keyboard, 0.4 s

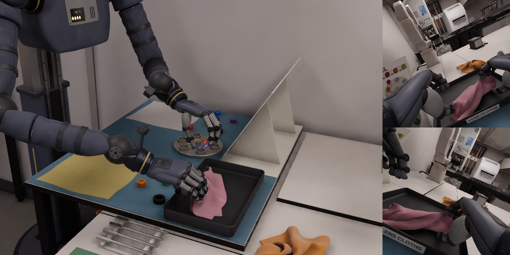R 16 612 953, 51 85 12, 82 -44 -36, 42, tips 15 18 124, 21 75 125, 4 75 125, -13 76 122, -28 78 109. L 42 545 1099, 22 89 -40, -85 37 37, 42, tips 15 -18 124, 21 -75 126, 4 -75 126, -12 -76 122, -28 -77 109. Base. Camera 670, 1 41 91, 100 -2 0

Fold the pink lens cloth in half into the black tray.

R> a3 r11 s3 i1 j3
